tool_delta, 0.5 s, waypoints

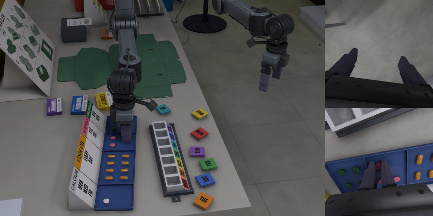R -117 852 1018, 0 100 0, 3 0 -100, 15. L 379 764 1211, 0 100 0, 61 0 80, 94. Base. Camera 1669, 0 59 81, 100 0 0

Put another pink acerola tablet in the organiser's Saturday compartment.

R540511460500500500498 L500500501 B500500500
